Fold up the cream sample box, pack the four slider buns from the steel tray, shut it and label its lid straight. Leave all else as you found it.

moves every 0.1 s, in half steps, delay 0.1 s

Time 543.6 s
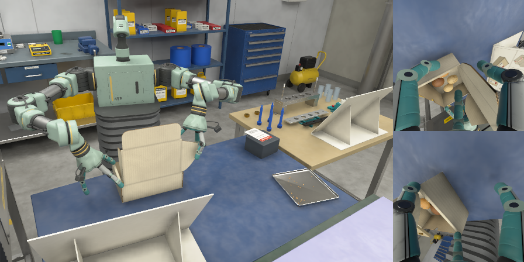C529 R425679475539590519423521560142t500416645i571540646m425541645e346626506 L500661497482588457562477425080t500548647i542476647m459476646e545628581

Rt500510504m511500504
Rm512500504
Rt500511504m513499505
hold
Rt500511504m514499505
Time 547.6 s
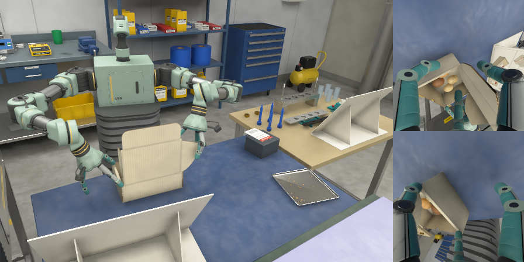C529 R425678475539590519423521560142t500418646i571540646m429542646e346626506 L500661497482588457562477425080t500548647i542476647m459476646e546628581

Rm524488506
Rm524488507 L496498499498494499500
L488498498498474499500
Rt500519505 L480498496498454499500
R496522505m525487507 L475496494496440501500
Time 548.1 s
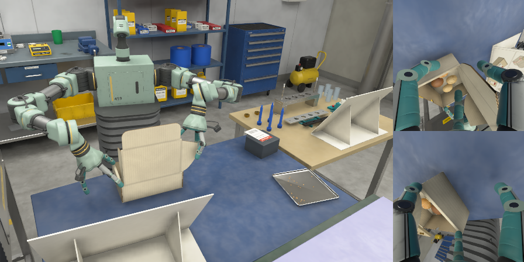C529 R425678475539590519423521560142t500418646i571540646m428542646e346626506 L500661497485588455567476430080t500548647i542476647m459476646e545628579

L473494494496434501500
L473496494496430501500
R496524505 L472496495496428501500
Rm526486507 L470496497496430499500
Rt500520505 L468496501498432499500e455456448
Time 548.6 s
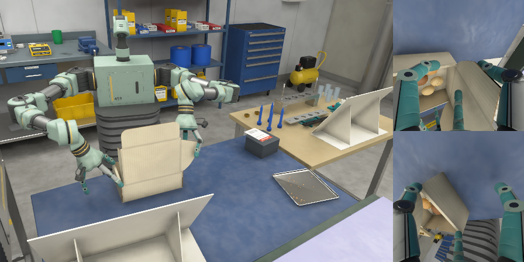C529 R425679475539590519423521560142t500418646i571540646m428542646e346626506 L495661496506587451592475468080t500548646i542476647m458476646e539626571

L467496504498432499500e451440449
L465496506498430499500t500499500e443424449
R496526505m527486507 L463498505500430500500t500498500e431424445
Rm527485507 L457498503501432498500m497501501e420428441
Rt500520506 L446498500501436498500m496501501e410432440
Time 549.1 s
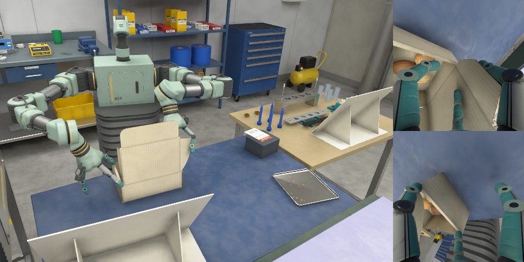C529 R425679475540590519423521560142t500418646i571540646m428542646e346626506 L489661497528587459596476514079t500549646i542476647m461476646e528612561

L437498495501444498500t500498500m495500501e405448441
Rm528485508 L430498489m495500500
R498526506 L429498484500486500500t500498500m496499500
Rt500521505 L433498481500510500500
Rm529485507 L439498479500530500500m500499500
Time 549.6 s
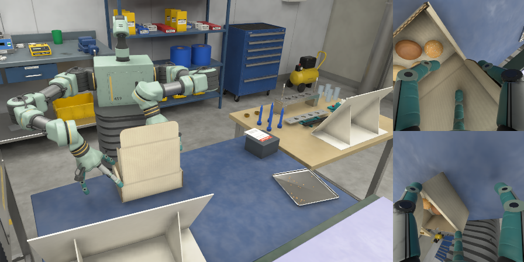C529 R425679475540590519423521560142t500418647i571540646m428541646e345626506 L477661495539587468588475539081t500549647i542476647m457477647e512605552

L449500476500550500500t500497500m502499500
Rm529484507 L460500473500564500500
L478500470500574500500
Rt500521505m530484507 L494498467500578500500
L514500462500578500500t500497500
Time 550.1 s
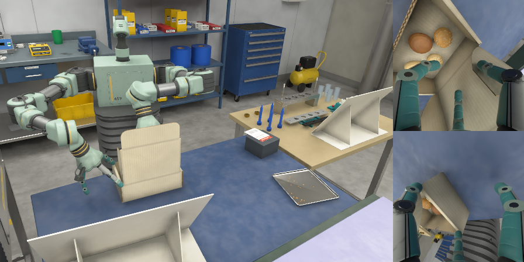C529 R425679475540590519423521560142t500418647i571540646m428541646e346627506 L468661490525587457597474504081t500548647i542476647m458475647e514609552

L524500463499570502500
L521502473499548502500
L513500485
Rm531484506 Lt500501500
Lt500502500
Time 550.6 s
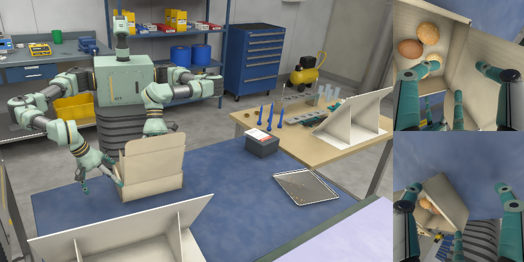C529 R425679475540590519423521561142t500418647i571540646m428541646e345627506 L471661484507587451592475469078t500545647i542476647m458475647e522613556

hold
Rm531484506 Lt500503500
Rm532483507 Lt500503500
Lt500504500
hold
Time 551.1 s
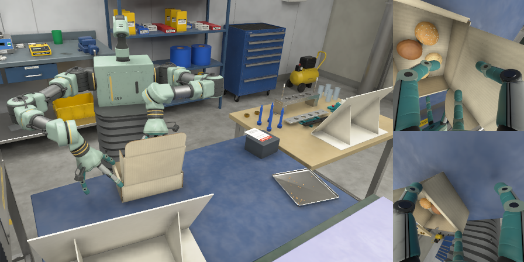C529 R425679475540590519423521561142t500418647i571540646m428541646e345627506 L471661484507587451591475468079t500546646i542476647m458475647e522613556

hold
Rm533483507 Lt500504500
L498498506500488500500t500511500i505497500m495498500
L490498518500464500500t500521500i512493500m488494500
L484498531500440500500t500523499
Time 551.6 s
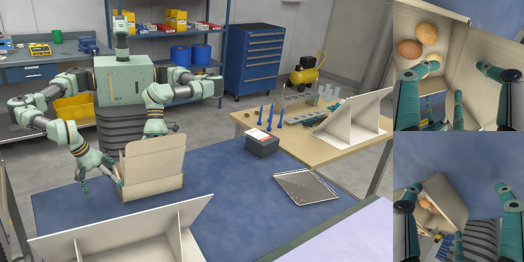C529 R425678475540590519423521561142t500418647i571540646m428541646e345627506 L470661484508587451592475471085t500551646i544475647m456475647e521613556

Rm534482507 L484498539500422500500t500519499
L491494543500418500500
L505486545501422498500t500504499
L513468546501434498500t500499500
L511438545501456498500t500492501
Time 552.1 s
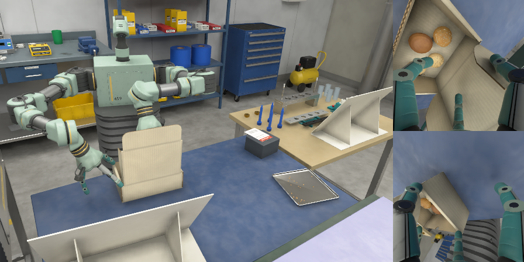C529 R425679475540590519423521561142t500418647i571540646m428541646e345627506 L469660492531587461595475519115t500573645i553469647m446470647e511606551

Rm535482507 L505410545500476500500t500490501
L503394545499490502500
L517400545501498509500
Rt500520505m535481507 L556426543503508524500
L596454540503518539500
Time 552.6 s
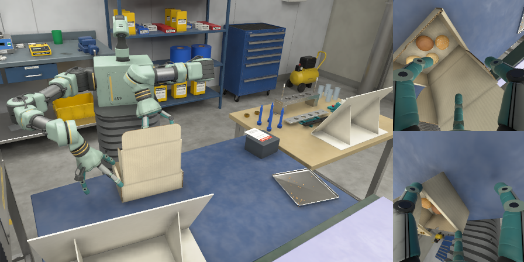C529 R425678475540590519423521561142t500418647i571540646m429541646e345627506 L471644500536587465591476533108t500563646i553469647m446469647e511595555

Rm536482507 L630476539503526551500
Rm536482507 L647486538503530558500
L651490539504532562500
L634492533502528555500
Rm536481507 L589494524
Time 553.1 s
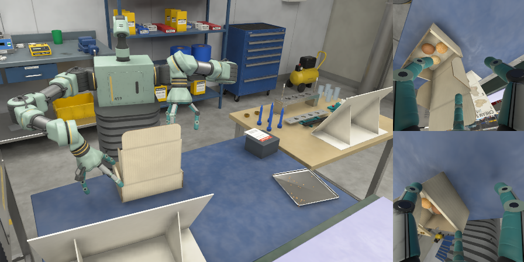C529 R425678475540590519423521561142t500418646i571540646m429541646e345627506 L496638509495594466598511515108t500563646i553469647m446470647e544609581

L545496512498510518500
hold
hold
Rm536480507
hold
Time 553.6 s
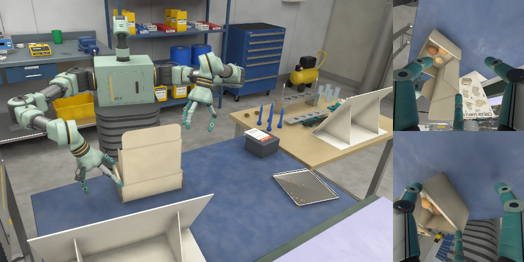C529 R425678475540590519423521561142t500418646i571540646m429541646e345627506 L504638511481592466597523509108t500563646i553469647m446470647e547612586

hold
hold
hold
hold
hold
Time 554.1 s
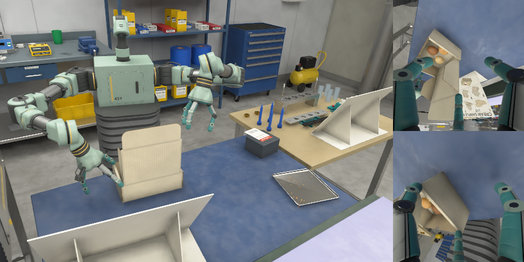C529 R425678475540590519423521561142t500418646i571540646m429541646e346627506 L504638511481592466597523509108t500563646i553469647m446470647e547612586

Rm537480507
hold
hold
Rt500521506
hold
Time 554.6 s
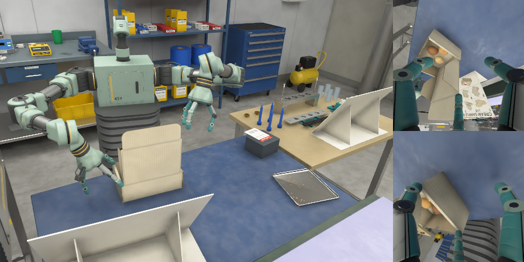C529 R425678475540590519423521561142t500418646i571540646m429541647e346627506 L504638511481592466597523509108t500563646i553469647m446470647e547612586

hold
Rt500521506
hold
hold
hold
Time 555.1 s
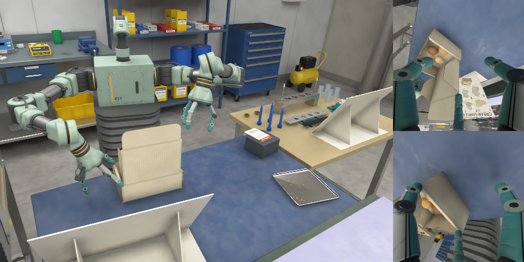C529 R425678475540590519423521561142t500418647i571540646m429541647e345627506 L504638511481592466597523509108t500563646i553469647m446470647e547612586

Rt500520505
Rm537479506
hold
hold
hold
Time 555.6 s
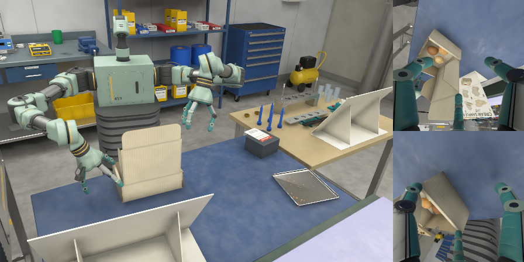C529 R425678475540590519423521561142t500418647i571540646m429541647e345627506 L504638511481592466597523509108t500563646i553469647m446470647e547612586

hold
hold
hold
hold
hold
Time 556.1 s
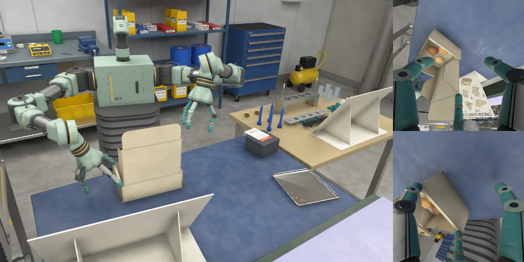C529 R425678475540590519423521561142t500418647i571540646m429541647e345627506 L504638511481592466597523509108t500563646i553469647m446470647e547612586

hold
hold
hold
hold
Rm537480506
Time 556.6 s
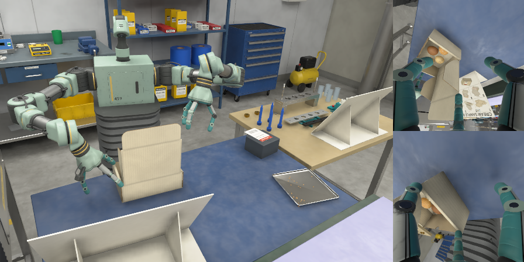C529 R425678475540590519423521561142t500418647i571540646m429541647e345627506 L504638511481592466597523509108t500563646i553469647m446470647e547612586

hold
hold
Rt500519505
hold
hold
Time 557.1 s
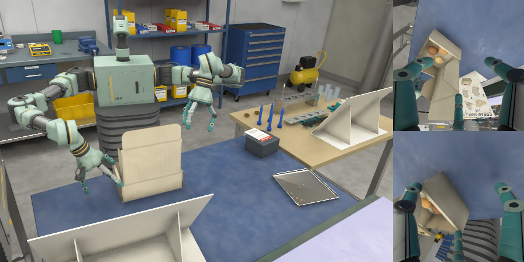C529 R425678475540590519423521561142t500418647i571540646m429541647e345627506 L504638511481592466597523509108t500563646i553469647m446470647e547612586

hold
hold
hold
hold
Rm537481506
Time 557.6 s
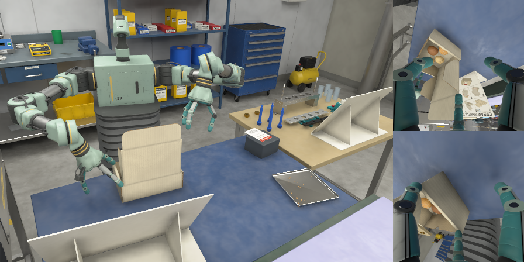C529 R425678475540590519423521561142t500418647i571540646m429541647e345627506 L504638511481592466597523509108t500563646i553469647m446470647e547612586

hold
L499496496501500498500
L497472476499502491500
Rm536481506 L496442453496504480500
L494416431494506473500
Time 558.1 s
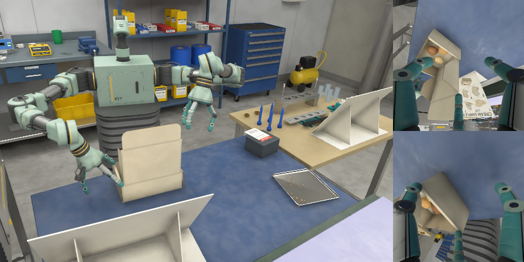C529 R425678475540590519423521561142t500418647i571540646m429541647e345627506 L504636509483592466597521508108t500563646i553469647m446470647e545609584

L493404422493508469500
L494400419491508468500
L494402419491508468500
L486414416491508468500
L477428411492506470500
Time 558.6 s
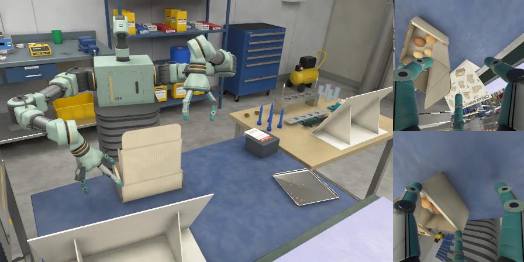C529 R425678475540590519423521561142t500418647i571540646m429541647e345627506 L504618494500592462600501502108t500563646i553469647m446470647e530591572

Rt500519505 L463450403492506472500
L453468395493506477500
L444482390494506479500
L442490390493504481500
Rt500520505 L444498397493504481500
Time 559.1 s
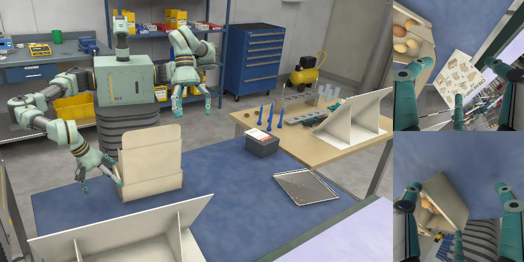C529 R425678475540590520423521561142t500417647i571540646m429541647e345627506 L496609473514590458599484498108t500563646i553469647m446470647e506584558

L450510411495504484500
L465530439495502488500
L477548472
Rm536482506 L476544518
Rm536482506 L464526560
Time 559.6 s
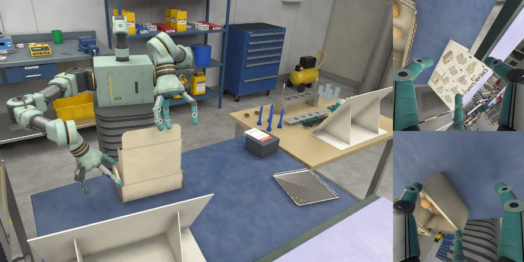C529 R425678475540589520423521561142t500417646i571540646m429540647e345627506 L488614459521587455597475497108t500563646i553469647m446470647e493588550

L449514589
L441510601
L437518602
L436526599
Rm535482506 L437538595i501499500
